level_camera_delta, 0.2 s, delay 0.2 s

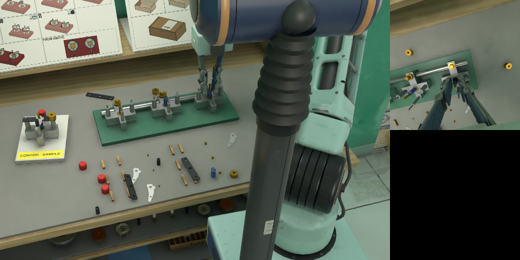R 61 892 1185, -1 100 0, 95 1 31, 18. Camera 979, 2 66 75, 100 -2 0

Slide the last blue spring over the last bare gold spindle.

R501463495500500500505
